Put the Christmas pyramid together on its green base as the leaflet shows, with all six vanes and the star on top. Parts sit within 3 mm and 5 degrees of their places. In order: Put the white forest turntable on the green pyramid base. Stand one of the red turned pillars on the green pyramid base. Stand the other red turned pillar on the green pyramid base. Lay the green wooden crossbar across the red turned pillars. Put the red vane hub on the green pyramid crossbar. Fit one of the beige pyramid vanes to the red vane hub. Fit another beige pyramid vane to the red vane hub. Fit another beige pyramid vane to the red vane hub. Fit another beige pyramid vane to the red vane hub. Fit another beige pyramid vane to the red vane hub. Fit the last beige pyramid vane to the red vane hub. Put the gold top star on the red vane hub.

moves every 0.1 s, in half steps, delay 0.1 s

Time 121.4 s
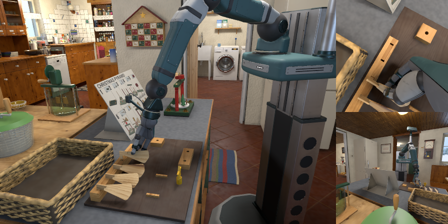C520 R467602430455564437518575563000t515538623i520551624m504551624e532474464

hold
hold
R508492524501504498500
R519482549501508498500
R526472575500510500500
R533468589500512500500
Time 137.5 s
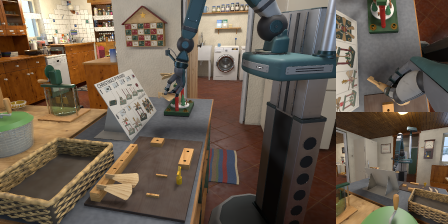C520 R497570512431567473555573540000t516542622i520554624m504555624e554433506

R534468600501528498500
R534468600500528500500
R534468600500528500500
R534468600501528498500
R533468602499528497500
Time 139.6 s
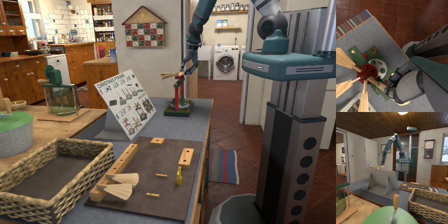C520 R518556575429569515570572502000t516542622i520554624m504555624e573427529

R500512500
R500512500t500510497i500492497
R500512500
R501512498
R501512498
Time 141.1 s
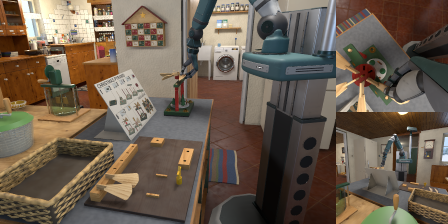C520 R519561575429569515570572503000t516541623i522554624m504555625e570430531

hold
hold
hold
R498496499
R500492500
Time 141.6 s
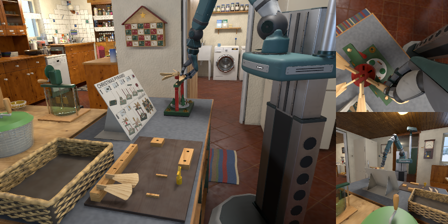C520 R519561575429569515570572503000t516541623i522553624m504555625e570430532

R500486500
R500482500
R500482500
R500488500
R500492500
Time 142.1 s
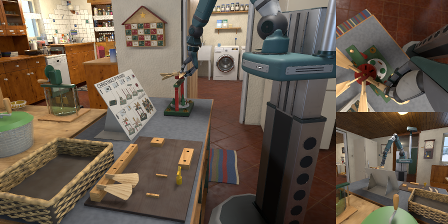C520 R519558575429569515570572503000t516541623i522554624m504555625e572428530

hold
hold
Rt502513495i499491497
hold
hold
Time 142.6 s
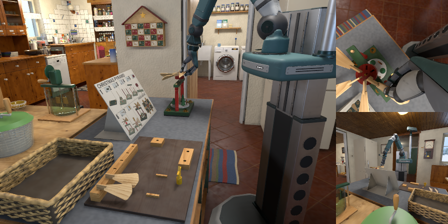C520 R519557575429569515570572502000t516541623i522554625m504555625e572428529

R498498499498500499500
R498496499496502498500
R498498499
R499506497
R499510497
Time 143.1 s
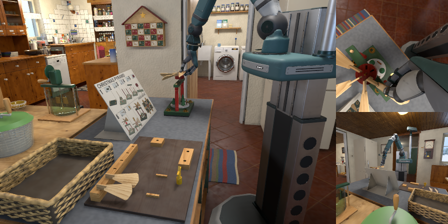C520 R518557574430570515571571501000t516541623i522553625m504555625e572428529

R496512498499506502500
R494510499499512502500
R494510499498514504500
R495510497498514504500
R495510497499510502500
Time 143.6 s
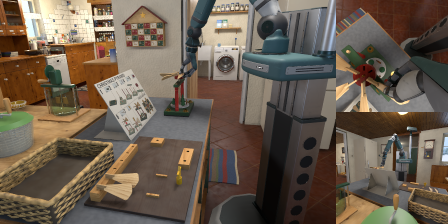C520 R517559574430568520569572495000t516541623i522553625m504555625e570429530

R496508498499506502500
R498506499499504502500
hold
hold
hold
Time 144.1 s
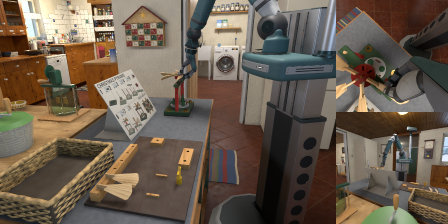C520 R517561574430568523568573491000t516541623i522553625m504555625e569430531

R500500500500500500500t501508497i499494497m500497498
Rt500501500i500499500m500499500
Rt500498500i500502500m500502500
Rt500496500i500504500m500504500
Rt500494500i500507500m500506500
Rt500493500i500507500m500505500
Rt499495500
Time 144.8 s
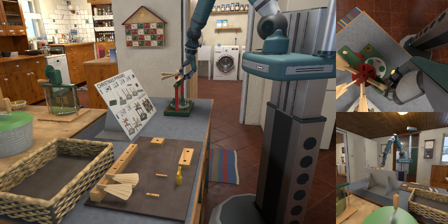C520 R517561574430568523568573491009t516536624i522559625m504560625e569430531

hold
R498498499t499499501
R492496498500498500500
R486494498
R478492496500496500500
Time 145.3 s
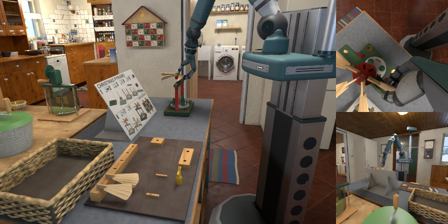C520 R516561574430568522568573491015t515532624i522562625m504562625e569430530

R469490496500494500500
R463488498500494500500
R461488503500494500500
R463490509
R464494514500498500500
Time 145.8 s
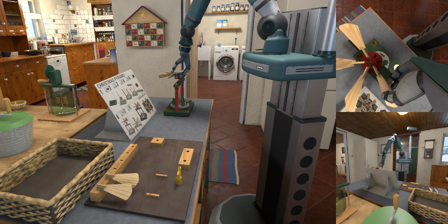C520 R507558574429568519568573495015t515532625i522562625m504562625e566431529

R467496518
R473498516
R482500514
R491500509
R496500505
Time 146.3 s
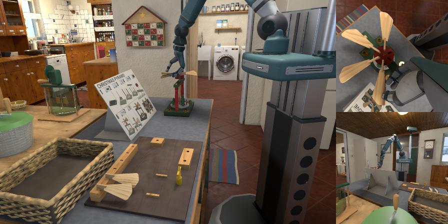C520 R500557578429568518568573495015t515532625i522562625m504562625e563434531

hold
hold
hold
R496500485
R493500468499500502500
R489504444499496502500
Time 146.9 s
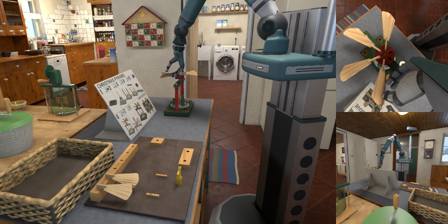C520 R500557577429568518568573495015t515532625i522562625m504562625e563434531

R485510424499492502500
R481520409500484500500
R480528404500476500500
R479532399500472500500
R478530398500472500500
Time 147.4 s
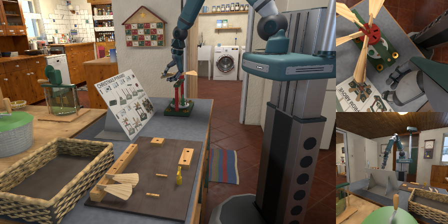C520 R496561557427567510568574502015t515532625i522562625m504562625e559433524

R477530396502472501500
R477530396502470501500
R479530397502470501500
R478530398502470501500
R478530398502470501500
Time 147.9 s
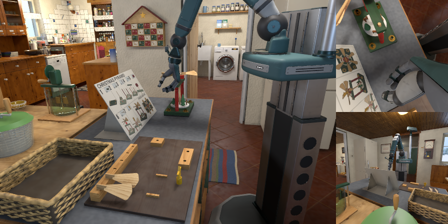C520 R490569531426567492564574520015t515532625i522562625m504562625e552436514

R477530396500470500500
R477530396500472500500
R477530396502472501500
R479530397501472503500
R479530397501472503500
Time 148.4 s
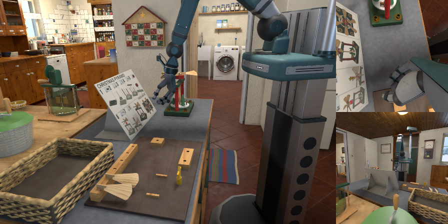C520 R484577504430567474557574537015t515532625i522562625m504562625e544442502

R479530397502472501500
R479530397502472501500
R477530396502474501500
R477530396501474503500
R479530397501474503500
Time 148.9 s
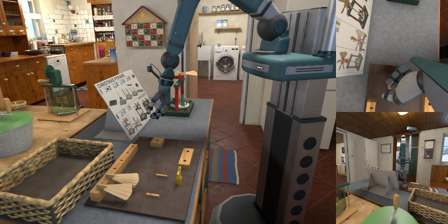C520 R478585477438566458545574550015t515532625i522562625m504562625e538450488

R479528399501476503500
R479528397502476501500
R479530397502476501500
R479532397501478503500
R478530398499480502500
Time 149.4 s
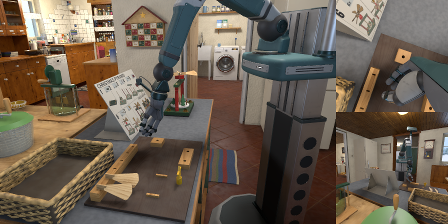C520 R473593450449566446532574559015t515532625i522562625m504562625e534461474

R478528398499480502500
R479528397501480503500
R479526399499482502500
R480520404499488502500
R483510421497494501500
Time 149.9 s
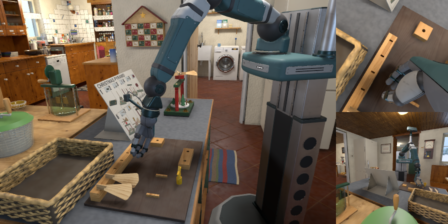C520 R467601424458566437520574564015t515532625i522562625m504562625e534475461

R486504440
R491500463
R496500480
R500500491
R500498496
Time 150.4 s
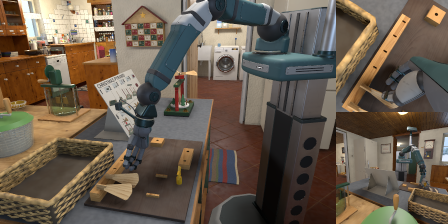C520 R464602410460565436519575564015t515532625i522562625m504562625e535483455

hold
hold
R496506494
R491514487t500501500i499501501
R487520481501498498500i499499501m500499500
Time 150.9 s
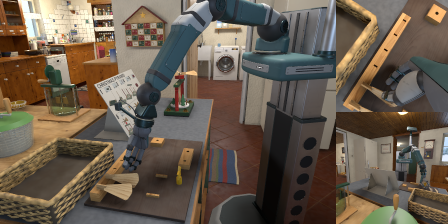C520 R464602409460565435518575564015t515532625i522562625m504562625e535483455

R485522480t500502500i499500500m499500500
R487520481t500501500i500497500m500499500
R489516486m500499500
R495508493
hold
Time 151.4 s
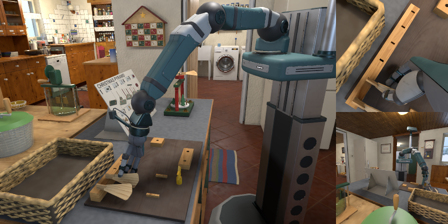C520 R460607404461566435518574564013t515533625i521561626m504561625e534493453

hold
Rt500506500i500494500m500495500
R500500500
Rt500506500i500493500m500495500
Rt500506499i500494499m500495500
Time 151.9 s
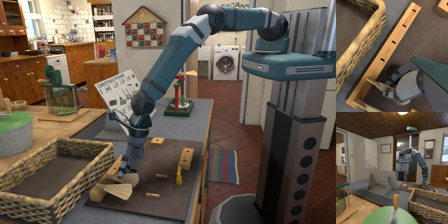C520 R460608404461565435518574564003t515538625i521555626m504556625e534493453

Rt500501499m500495500
R500496500t500506498i500496498m500499499
R500490500t501513496i499492497m500499498
R500482500t502520493i499489495m500497497
R500480500i499488495
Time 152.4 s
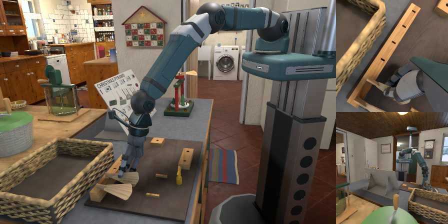C520 R460606403461565435518575564000t515540624i521553626m504555625e534493453

R500480500m500494497
R500482500
R500486500
R500492500
hold
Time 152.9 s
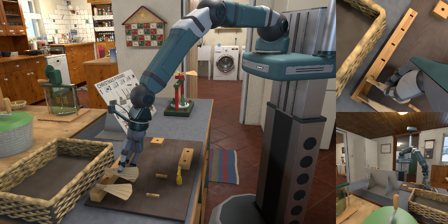C520 R460602403461565435518575564000t515541624i522552626m503554625e535489453

hold
hold
R508492526500504500500
R517484552500508500500
R525474576500510500500
R530472590501512498500
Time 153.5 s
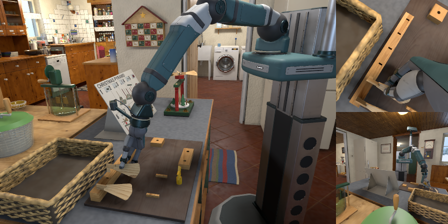C520 R461601407460565436519575564000t515541624i522552626m503554625e535483455

R533470598501516498500
R532470600501516498500
R534470600501516498500
R532470600501516498500
R532470600501518498500
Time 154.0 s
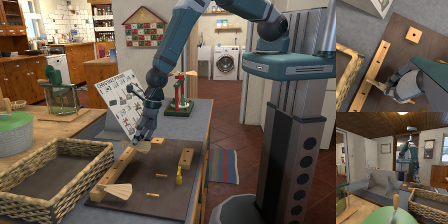C520 R470593433452565442529575560000t515541624i522552626m503554625e536465466

R532470600501518498500
R532470600501520498500
R532470600499520497500
R532470600501522498500
R532470600501522498500
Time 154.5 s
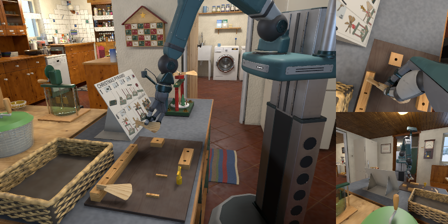C520 R478585459443566451539574554000t515541624i522552626m503554625e539451479

R532470600501522498500
R531470601499524497500
R531472601499526497500
R532472600499526497500
R532470600501526498500
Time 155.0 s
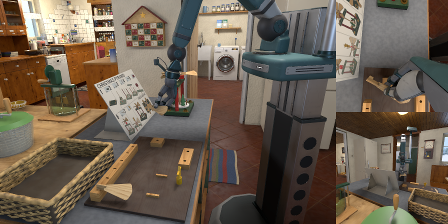C520 R487577485435567463551574545000t515541624i522552626m503554625e545441492

R530470599500526500500
R531470601500528500500
R531470601499528497500
R531470601499528497500
R531470601499530497500
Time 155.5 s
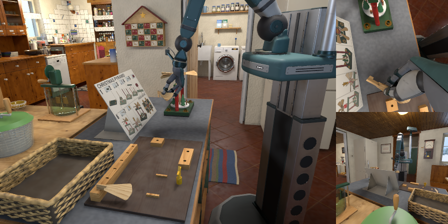C520 R495569511429567480560573531000t515541624i522552626m503554625e554433505

R531470601500530500500
R531470601500530500500
R531470601498530499500
R531470601499530497500
R531470601498530499500
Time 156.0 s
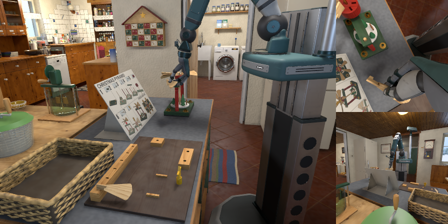C520 R503561536427568498567573513000t515541624i522552626m503554625e563428515

R531470601500530500500
R533470602500530500500
R531470601498528499500t503518493i498487494
R529478598498526499500
R526490585500522500500
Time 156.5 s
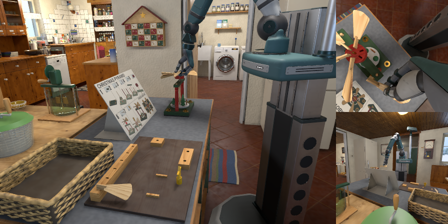C520 R512553562429568517569572495000t515541624i522552625m503554625e572426522

R518506555500514500500
R509518522
R503518504
R500512500
hold
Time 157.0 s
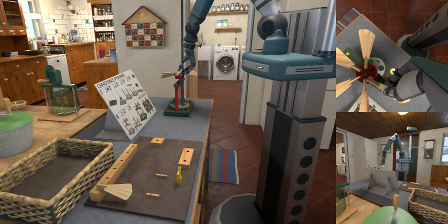C520 R515555574432569524568572487000t515541624i522552625m503554625e571427528

hold
hold
R500500500
R500504500500502500500
R500508500498502499500
R501512498
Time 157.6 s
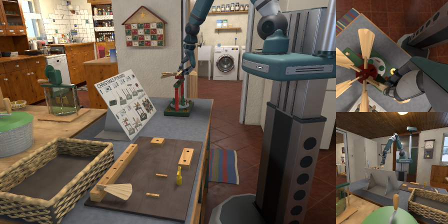C520 R515556574432569524568572487000t515541624i522552625m503554625e571428528

R501512498
R498512499500502500500
R496510500501508503500
R494510499500512504500
R493510497500514504500
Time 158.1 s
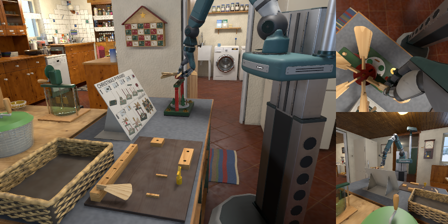C520 R515559574432568527567573484000t515541624i522552625m503554625e569429529

R495512497500512504500
R496512500500510504500
R498508499
R498502499
hold
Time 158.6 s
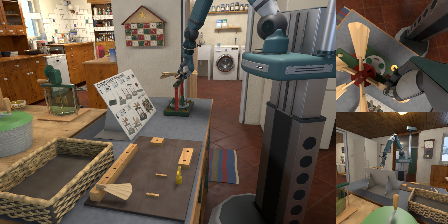C520 R514561574432566532563575478000t515540624i522552625m503554625e567431530

hold
Rt503516494i498489496
Rt501508498i499495498m501497499
Rt500499500i500501500m500501500
Rt500497500i500502500m500503500
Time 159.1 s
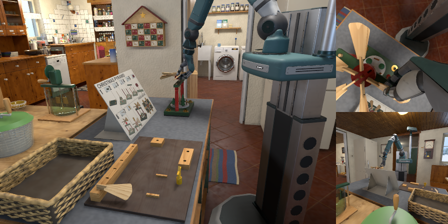C520 R514561574432566532563575478000t515540625i522552626m504555625e567431530

Rt500496500i500504500m499505500
Rt500492499i500511500m500508500
Ri499508499m500505500
Rt500496500i499505500
hold
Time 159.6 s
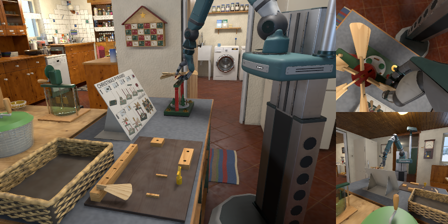C520 R514561574432566532563575478015t515532624i522562625m503562625e567431530

R496498498
R492496498m501500500
R485492499500498500500
R478490500500496500500
R471486501500496500500
R468486502500496500500
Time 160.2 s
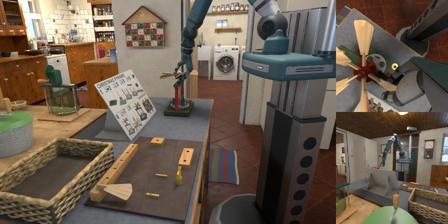C520 R511560574432566531563575479016t515531625i521562626m504562625e566431530

R465486508500496500500
R465490512
R470494517
R473498518
R481500517
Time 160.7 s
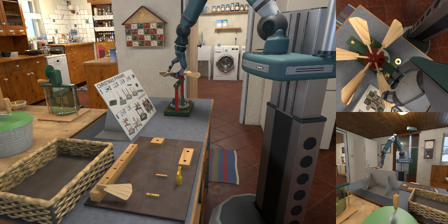C520 R502557576431567529564574481016t515531625i521562626m504562625e564432530

R488500512
R495498506
R498498504
hold
hold
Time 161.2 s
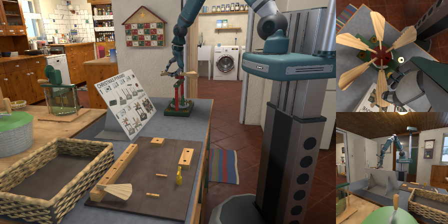C520 R499557579431566530564575481016t515531625i521562626m504562625e562434531

R496500485
R492500465
R488502441499496502500
R483508423499490502500
R481516409500482500500
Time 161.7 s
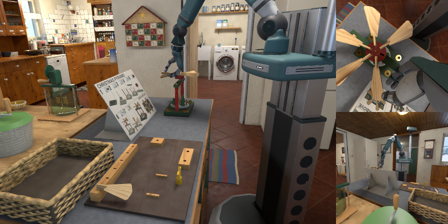C520 R498557573431566529564575481016t515531625i521562626m504562625e562433528

R479524401500474500500
R479528397501470498500
R477530396503468499500
R477530396502468501500
R477530396502468501500
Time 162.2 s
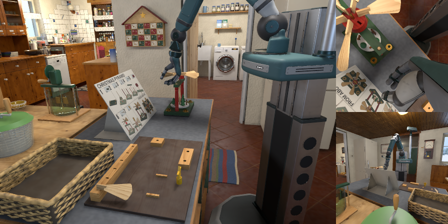C520 R493562550427566515566575494016t515531625i521562626m504562625e557433519

R478528394500468500500
R478528394500468500500
R477528396502468501500
R477528396502468501500
R477528396502468501500
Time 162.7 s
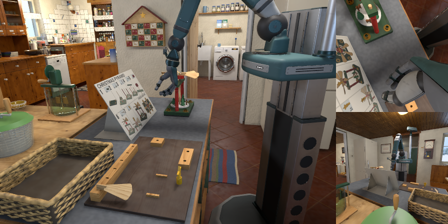C520 R487571520425566493564575516016t515531625i521562626m504562625e549437509

R478530394502468501500
R478530394502470501500
R478528394502470501500
R477528396502470501500
R477528396502470501500
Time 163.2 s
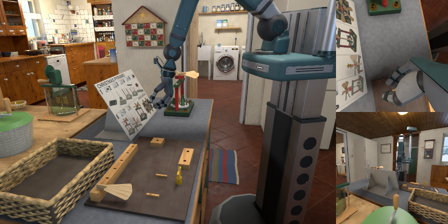C520 R481578493430566473557575534016t515531625i521562626m504562625e542443496

R478528394502470501500
R478528394502472501500
R477528396502472501500
R479528397501474503500
R479528397501474503500
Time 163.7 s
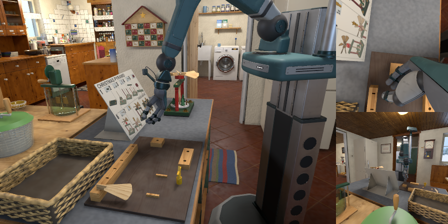C520 R475586466439566457546574549016t515531625i521562626m504562625e537453482

R477528396501474503500
R477528396502476501500
R478530394502476501500
R477528396501478503500
R477528396501478503500
